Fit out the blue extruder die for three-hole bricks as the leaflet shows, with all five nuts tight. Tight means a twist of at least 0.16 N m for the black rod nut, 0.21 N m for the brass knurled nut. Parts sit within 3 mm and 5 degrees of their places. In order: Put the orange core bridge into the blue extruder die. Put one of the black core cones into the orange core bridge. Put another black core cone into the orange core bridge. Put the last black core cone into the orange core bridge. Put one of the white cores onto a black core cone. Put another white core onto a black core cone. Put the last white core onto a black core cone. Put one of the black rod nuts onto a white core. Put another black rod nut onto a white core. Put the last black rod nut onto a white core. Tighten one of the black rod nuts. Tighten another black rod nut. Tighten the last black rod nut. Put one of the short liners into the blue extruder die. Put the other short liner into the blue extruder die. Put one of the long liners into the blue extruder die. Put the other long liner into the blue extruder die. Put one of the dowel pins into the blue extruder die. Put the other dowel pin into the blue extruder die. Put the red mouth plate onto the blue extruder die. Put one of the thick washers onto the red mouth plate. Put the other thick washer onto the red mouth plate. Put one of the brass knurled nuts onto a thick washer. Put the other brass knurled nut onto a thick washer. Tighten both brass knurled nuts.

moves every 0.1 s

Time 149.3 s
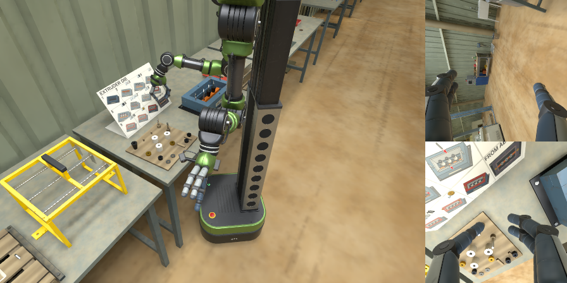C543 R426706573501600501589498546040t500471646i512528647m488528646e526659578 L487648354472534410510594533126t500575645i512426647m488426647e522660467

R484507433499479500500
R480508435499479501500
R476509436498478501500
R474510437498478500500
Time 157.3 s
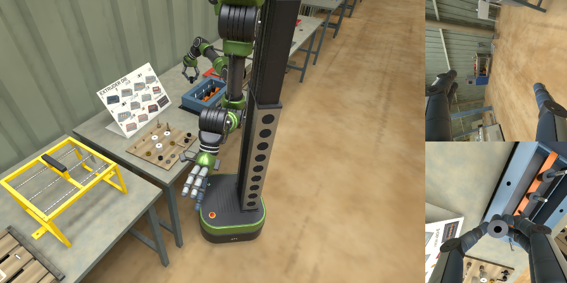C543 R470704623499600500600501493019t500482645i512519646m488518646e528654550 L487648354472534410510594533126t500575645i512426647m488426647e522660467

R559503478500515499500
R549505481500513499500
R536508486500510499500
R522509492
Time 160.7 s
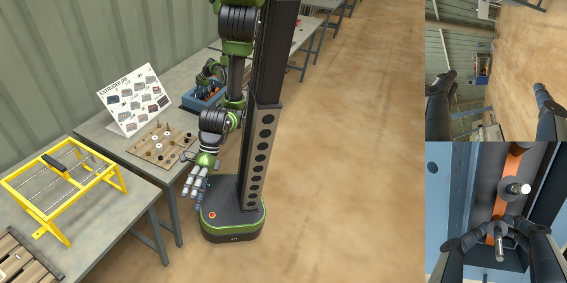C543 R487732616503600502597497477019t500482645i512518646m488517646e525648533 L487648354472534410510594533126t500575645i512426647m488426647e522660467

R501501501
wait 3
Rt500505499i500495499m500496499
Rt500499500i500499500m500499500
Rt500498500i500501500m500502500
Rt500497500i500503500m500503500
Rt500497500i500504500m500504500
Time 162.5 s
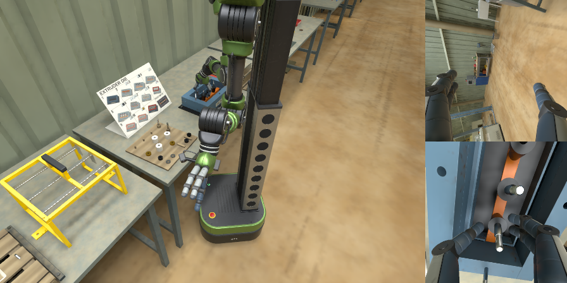C543 R487729617503600502597497477041t500470645i512529647m488529647e525647532 L487648354472534410510594533126t500575645i512426647m488426647e522660467

R493446503497496498500
R480447508491490494500
R464460507486484490500
R450475501484480489500
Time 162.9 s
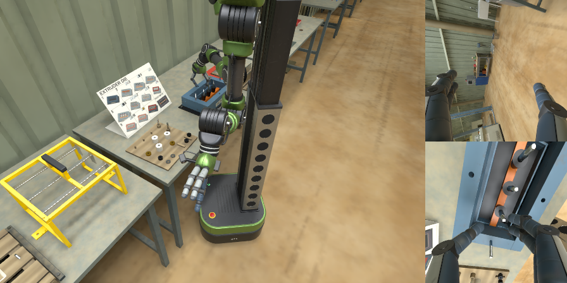C543 R482710618508600495599491487041t500470645i512529647m488529647e528650540 L487649353472534410510594533126t500575645i512426647m488426647e522660467

R443489488487480491500
R442498474493482496500
R445504461498484500500
R450508453501485503500
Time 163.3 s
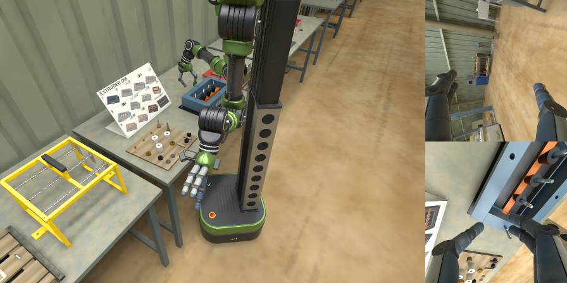C543 R463708612518598488598483509041t500470645i512529647m488529647e531656559 L487648355472534410510594532126t500575645i512426647m488426647e522660467

R456509447502485504500
R463509443502486505500
R469509439501486505500
R476509437501486505500
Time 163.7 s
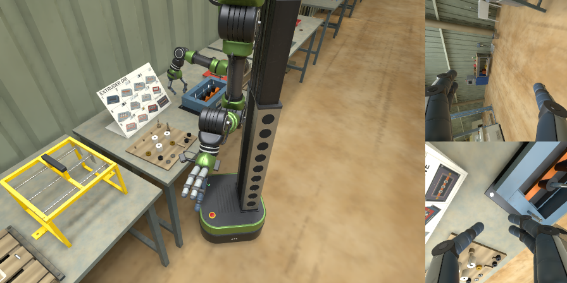C543 R449711593516599494596486525041t500470645i512529647m488529647e536656568 L487648354472534410510594533126t500575645i512426647m488426647e522660467

R482508434501485505500
R487508432502485504500
R492507431502485504500
R494507431502486504500
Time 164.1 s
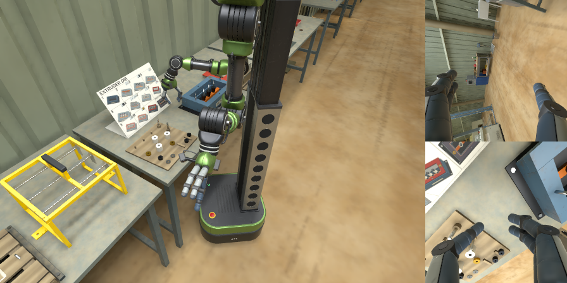C543 R443713574513599499591489539041t500470645i512529647m488529647e538656578 L487648354472534410510594533126t500575645i512426647m488426647e522660467

R496508431501486505500
R496510431501485504500
R495512432500484504500
R494516433498482505500
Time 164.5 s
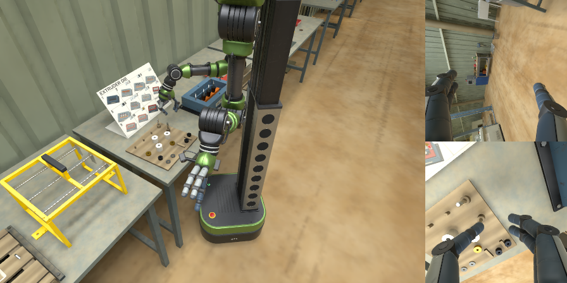C543 R441716549508600504583491556041t500470645i512529646m488529647e532658586 L487648354472534410510594533126t500575645i512426647m488426647e522660467

R493520438496481505500
R493524445495481504500
R493525457496484504500
R495525471497488503500
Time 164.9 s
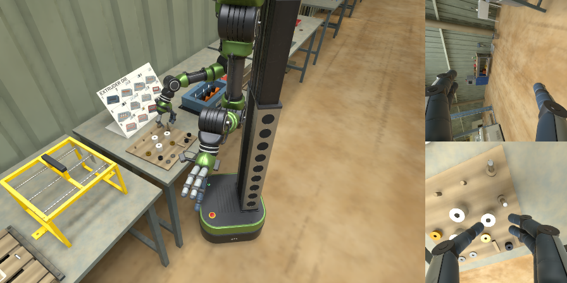C543 R437723529502600502569497572041t500470645i512529646m488529647e523659585 L487648354472534410510594533126t500575645i512426647m488426647e522660467

R498520485498492502500
R500512494
hold
hold
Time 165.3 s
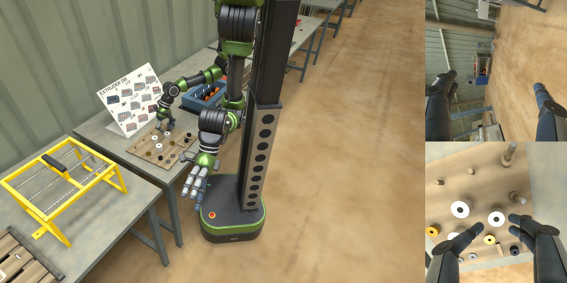C543 R437729525500600501564499577041t500470645i512529646m488529647e520660584 L487648354472534410510594533126t500575645i512426647m488426647e522660467

hold
R501511500499500500500
R501521500
R501526500
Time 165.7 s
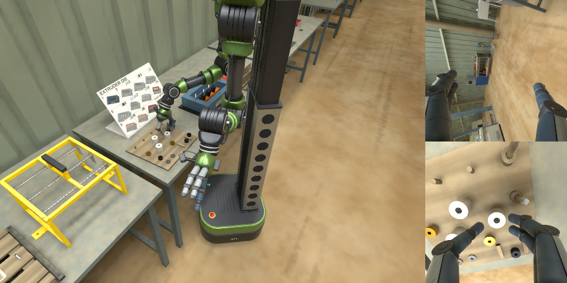C543 R437730525500600500564500577041t500470645i512529647m488529647e520660583 L487648354472534410510594533126t500575645i512426647m488426647e522660467

R501524500499499501500
R501516501
hold
R501502501500500500500
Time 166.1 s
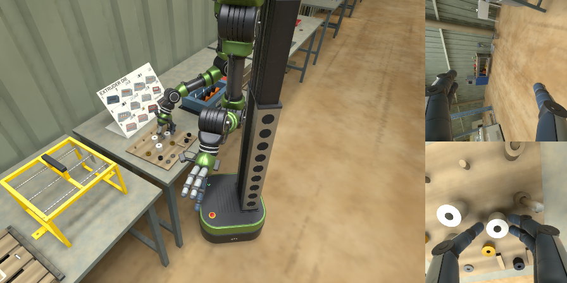C543 R437738525500600499564501577041t500470645i512529647m488529647e519660583 L487648354472534410510594533126t500575645i512426647m488426647e522660467

hold
hold
hold
Rt500508500i500492500m500494500
Rt500510500i500490500
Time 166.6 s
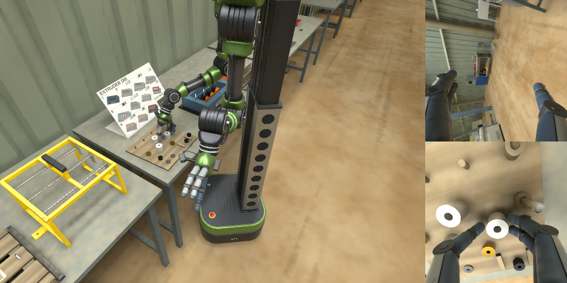C543 R437738525500600499564500577035t500474645i512525647m488526647e519660583 L487648354472534410510594533126t500575645i512426647m488426647e522660467

Rt500505500i500495500m500494500
Rt500504500m500494500
Rt500502499i500498499m500498499
Rt500507498i500493498m500496498
Rt500512496i500490497m500493497
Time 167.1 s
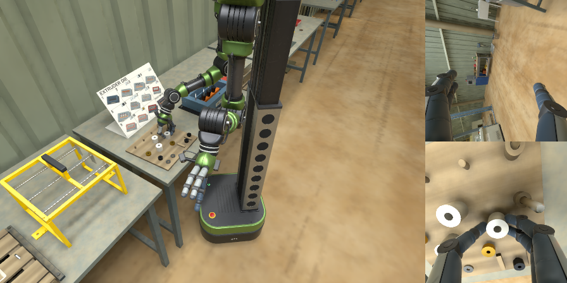C543 R437738525500600499564500577027t500478645i512523647m488522646e519660583 L487648354472534410510594533126t500575645i512426647m488426647e522660467

Rt500509497i500492498m500494498
Ri500492498
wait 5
R501499500
hold
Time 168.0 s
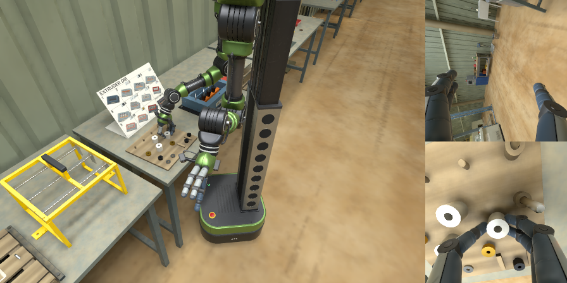C543 R437738525500600499564500577026t500479645i512522646m488521646e519660583 L487648354472534410510594533126t500575645i512426647m488426647e522660467

hold
hold
R501487502500501500500
R501474504500502499500
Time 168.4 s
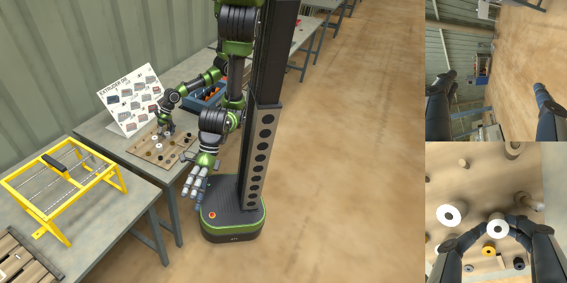C543 R437737525500600499564500577026t500479645i512522647m488521646e519660583 L487648354472534410510594533126t500575645i512426647m488426647e522660467

R503460513500504498500
R504453525501506496500
R506452539501508495500t500509497i500490497m500494498
R508456549502509494500t500511497i500489497m500492498
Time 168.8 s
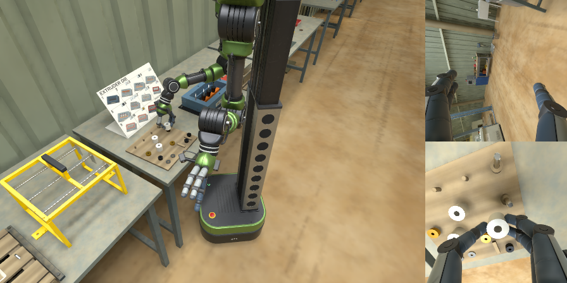C543 R438723532504600500568498573026t500479645i512522646m488521646e524659585 L487648354472534410510594533126t500575645i512426647m488426647e522660467

R509461556502510494500t500512496i500488497
R509466560502510494500
R510469563502509493500m500492498
R510471564502509493500i500488496
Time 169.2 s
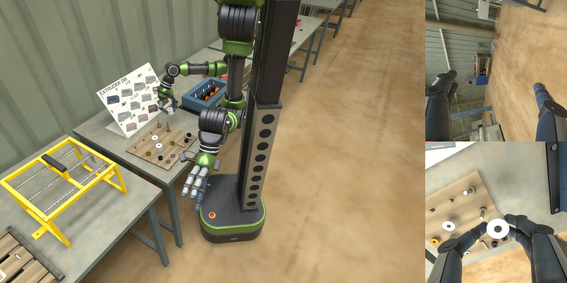C543 R441711551510599500576492565025t500479645i512522647m488521646e532658583 L487648354472534410510594533126t500575645i512426647m488426647e522660467

R512473564502509493500
R513474564502510494500
R514475564502516496500
R515476565502523498500
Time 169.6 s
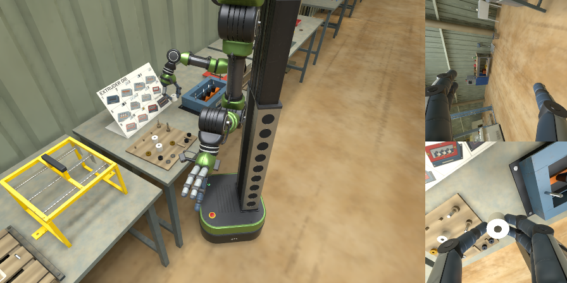C543 R445702572517599499583486554025t500479645i512522647m488521646e536657577 L487648354472534410510594533126t500575645i512426647m488426647e522660467

R517476565502529499500
R519477565503532500500
R521478565503534500500
R522480565503534500500
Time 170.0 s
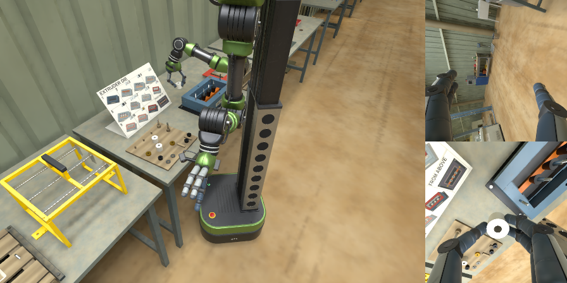C543 R451694593516599495596486522025t500479645i512522647m488521646e537656568 L487648354472534410510594533126t500575645i512426647m488426647e522660467

R525482564502535500500
R529485563502535500500
R534489561503535500500
R540494558503535500500
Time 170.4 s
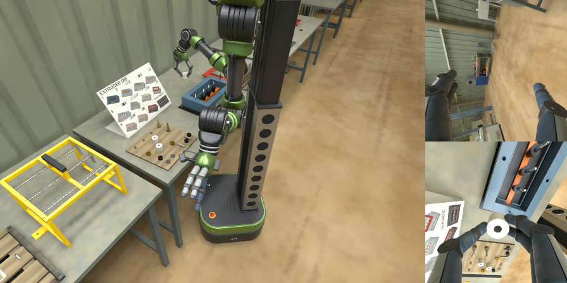C543 R460689614512599490597486482025t500479645i512522647m488521646e531656560 L487648354472534410510594533126t500575645i512426647m488426647e522660467

R546501553503535500500
R552508548503534501500
R556514542502534501500
R558518538503534500500
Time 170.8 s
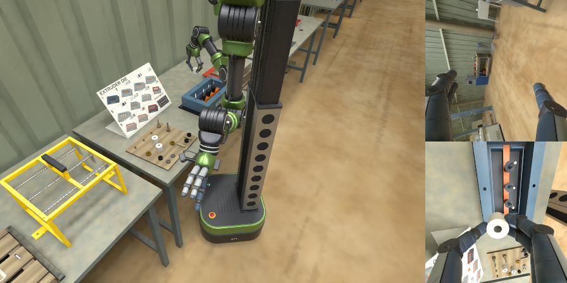C543 R476690630506599488583488445025t500479645i512522647m488521646e525656553 L487648354472534410510594533126t500575645i512426647m488426647e522660467

R558524533505534500500
R557529529507534500500
R552533522508531501500
R546534516509528501500
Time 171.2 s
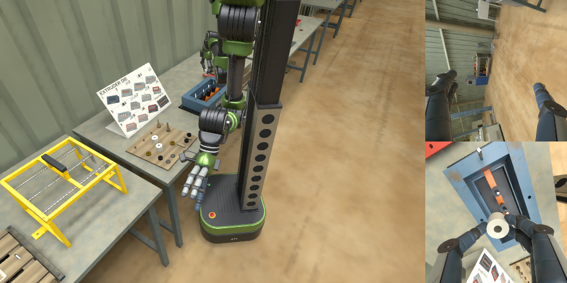C543 R495699640501600492556493418025t500479645i512522647m488521646e517654545 L487648354472534410510594533126t500575645i512426647m488426647e522660467

R534532510508522500500
R522527506506516499500
R512518503
R505510502
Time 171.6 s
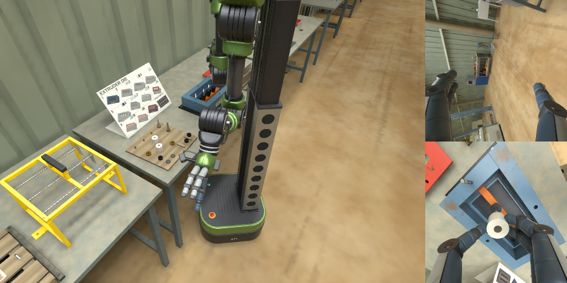C543 R504708642500600499538499407025t500479645i512522647m488521646e513652541 L487648354472534410510594533126t500575645i512426647m488426647e522660467

hold
R501501501
hold
hold
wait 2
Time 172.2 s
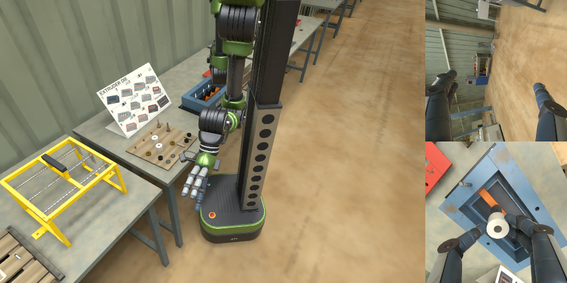C543 R504709642501600500537500407025t500479645i512522647m488521646e513652540 L487648354472534410510594533126t500575645i512426647m488426647e522660467

hold
hold
hold
R500501501
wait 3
R500506501
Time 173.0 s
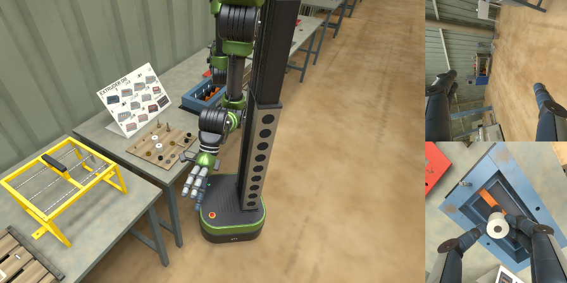C543 R504709643501600500537499407025t500479645i512522647m488521646e513652540 L487648354472534410510594533126t500575645i512426647m488426647e522660467

R499513502499501500500
R499523502
R499529502
R500530501
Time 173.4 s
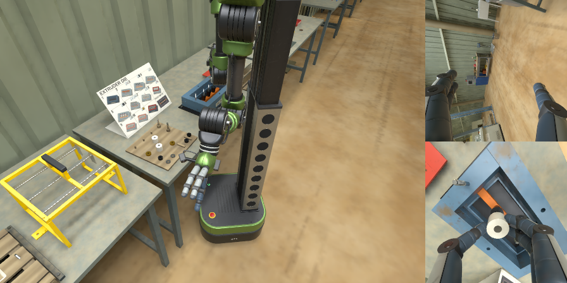C543 R504714643501600499536499407025t500479645i512522647m488521646e513653542 L487648354472534410510594533126t500575645i512426647m488426647e522660467

R500527500
R501521500
R501515500
R501509501
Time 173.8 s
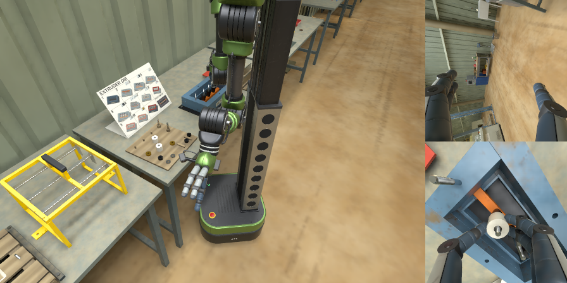C543 R504724643501600499536499407025t500479645i512522647m488521646e513653543 L487648354472534410510594533126t500575645i512426647m488426647e522660467

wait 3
Rt500506498i500494498m500496499
Rt500501500i500500501m500499500
Rt500498500i500501500m500502500
Rt500497500i500502500m500503500
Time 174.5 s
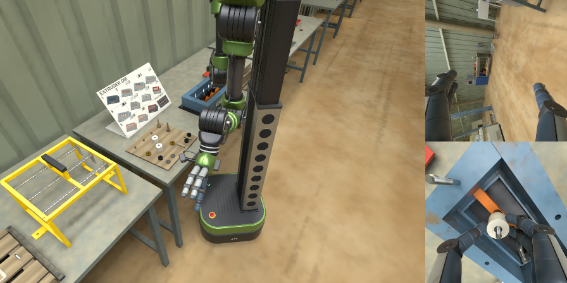C543 R504725643501600499536499407028t500478645i512524647m488523646e513653543 L487648354472534410510594533126t500575645i512426647m488426647e522660467

Rt500496500i500503500m500504500
Rt500494500i500506500m500506500
Ri500504500
R500500500t500496500m500503500
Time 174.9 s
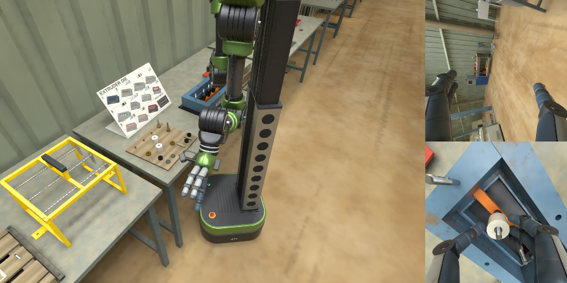C543 R504725643501600499536499407040t500471645i512529647m488529647e513653543 L487648354472534410510594533126t500575645i512426647m488426647e522660467

hold
hold
R501494501
R501482501
R494469498499496500500
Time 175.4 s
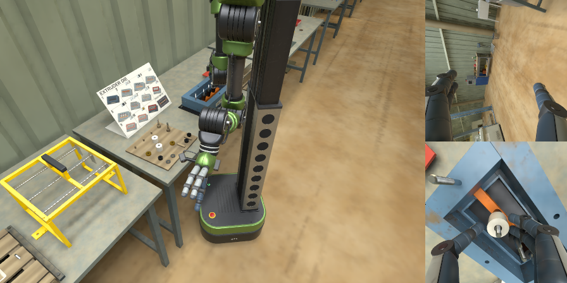C543 R504723643501600499536499407041t500470645i512529647m488529647e513653542 L487648354472534410510594533126t500575645i512426647m488426647e522660467

R482461494497490499500
R466463489495482498500
R451471484493474497500
R441480480492469497500
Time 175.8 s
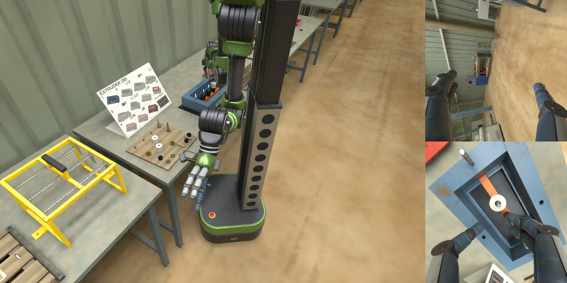C543 R494711640504600495552494415041t500470645i512529647m488529647e519653544 L487648354472534410510594533126t500575645i512426647m488426647e522660467

R436486476491467497500
R435490472491467498500
R437493467493467499500
R440498460495466501500
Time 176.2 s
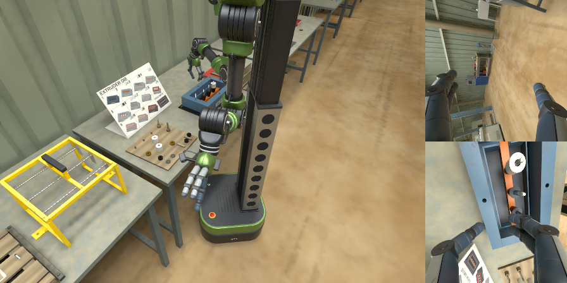C543 R473707631511599489579485441041t500470645i512529647m488529647e527656555 L487648354472534410510594533126t500575645i512426647m488426647e522660467

R445502454497466503500
R450506448498466504500
R456508443499467505500
R461510440499467506500
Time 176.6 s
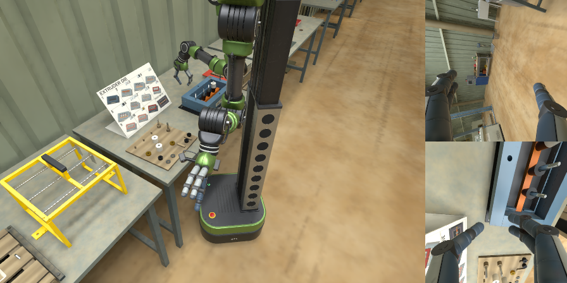C543 R457708618512599491595486472041t500470645i512529647m488529647e532657562 L487648354472534410510594533126t500575645i512426647m488426647e522660467

R465511437499467506500
R469511435499467506500
R472510434500467506500
R476509432500466506500
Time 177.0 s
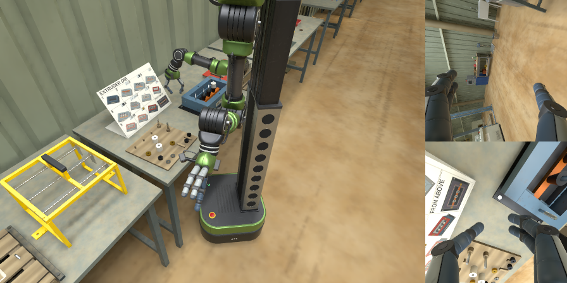C543 R445711597509599496599491509041t500470645i512529647m488529647e537656569 L487648354472534410510594533126t500575645i512426647m488426647e522660467

R479509431499466506500
R481509430499466505500
R482509430499467505500
R482510430499467505500
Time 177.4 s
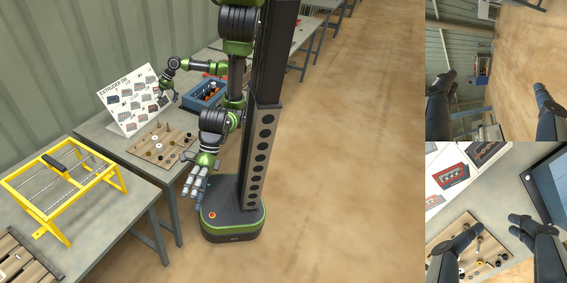C543 R436714571504600500586496551041t500470645i512529647m488529647e535657578 L487648354472534410510594533126t500575645i512426647m488426647e522660467

R482511431499468504500
R482513431499469503500
R482514431498471501500
R483515431498471500500
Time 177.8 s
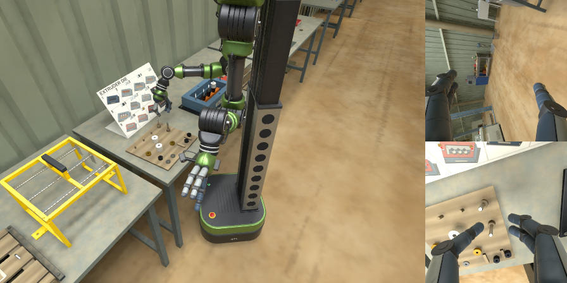C543 R429718548501600501563499578041t500470645i512529647m488529647e524659581 L487648354472534410510594533126t500575645i512426647m488426647e522660467

R483515431498471500500
R484515434499472500500
R485515438499474501500
R488516449499478501500
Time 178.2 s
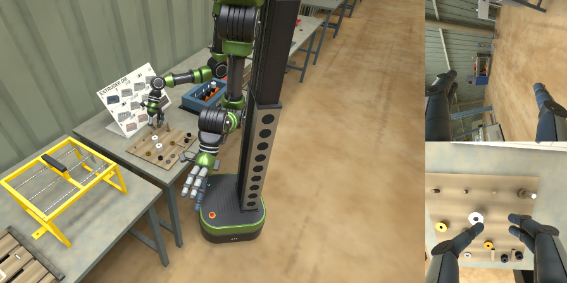C543 R423724526501600501535499594041t500470645i512529647m488529647e508660576 L487648354472534410510594533126t500575645i512426647m488426647e522660467

R492518464498483500500
R496515480498489500500
R498509491
R500504498
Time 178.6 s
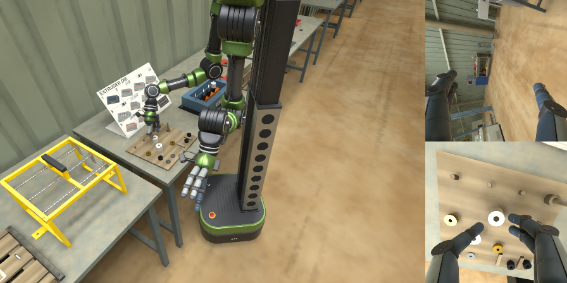C543 R421729516500600500519500598041t500470645i512529647m488529647e500659572 L487649354472534410510594533126t500575645i512426647m488426647e522660467

hold
hold
hold
R501509501
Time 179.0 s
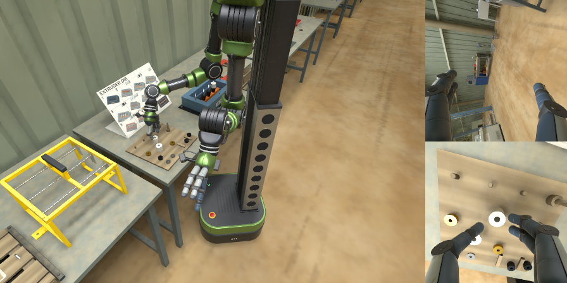C543 R421729516500600500519500598041t500470645i512529647m488529647e500659572 L487648354472534410510594533126t500575645i512426647m488426647e522660467

R501519501
R501524501
R501522501
R501514501
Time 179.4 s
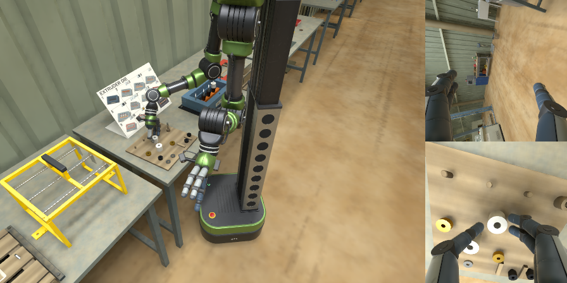C543 R420736516500600500519500598041t500470645i512529647m488529647e498659572 L487648354472534410510594533126t500575645i512426647m488426647e522660467

R501507501500500501500
R501502501
hold
hold
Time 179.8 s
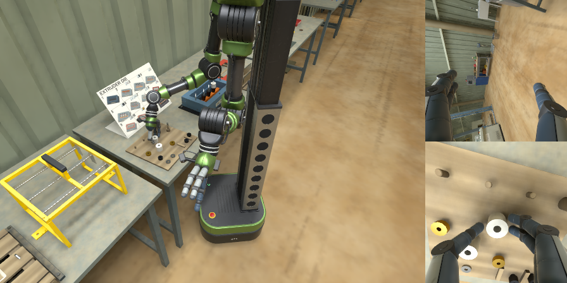C543 R421738516500600500519500598041t500470645i512529647m488529647e498659571 L487648354472534410510594533126t500575645i512426647m488426647e522660467

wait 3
R501499501
hold
hold
R501499501t500507501i500494500m500492500
Rt500510501m500490500
Rt500504500m500495500
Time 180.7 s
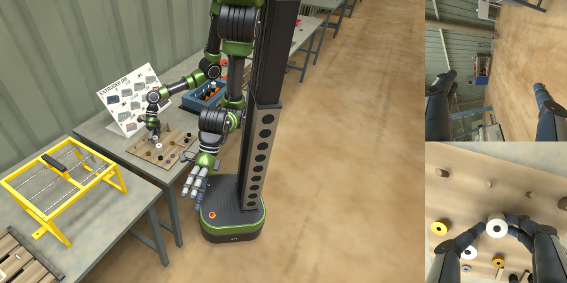C543 R421738516500600500519500598031t500476646i512525647m488523647e499659572 L487648354472534410510594533126t500575645i512426647m488426647e522660467

Rt500505500i500494500m500495500
Rt500504499i500498499m500498499
Rt500509497i500495498m500494498
Rt500513495i500492497m500491497
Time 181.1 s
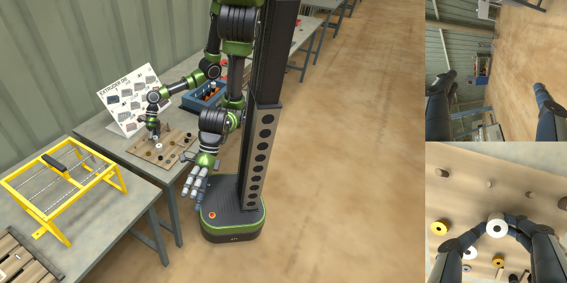C543 R421738516500600500519500598026t500479645i512522646m488522647e499659572 L487648354472534410510594533126t500575645i512426647m488426647e522660467

Rt500510497i500494498m500492498
hold
Rt500508498
hold
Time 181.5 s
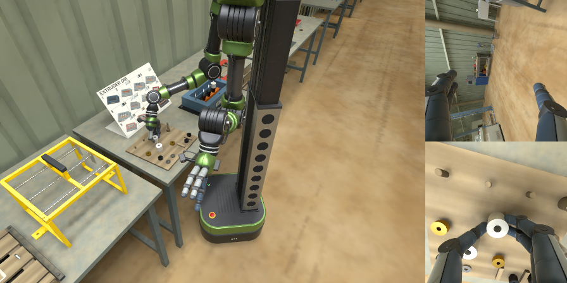C543 R421738516500600500519500598026t500479645i512522646m488522647e499659572 L487648354472534410510594533126t500575645i512426647m488426647e522660467

hold
R502489504500501500500
R504478510501503499500
R508470526501507499500
R513467541501512498500
